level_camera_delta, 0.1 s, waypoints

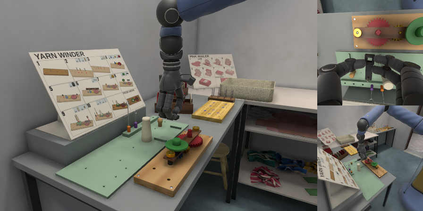R 53 267 745, 5 100 8, -54 9 -83, 17, tips 0 -22 160, 15 18 160, -15 15 160. Base. Camera 373, 0 29 96, 100 0 0

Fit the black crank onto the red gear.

R518492484499528499486t500509495i500494497m500496498 B500500500
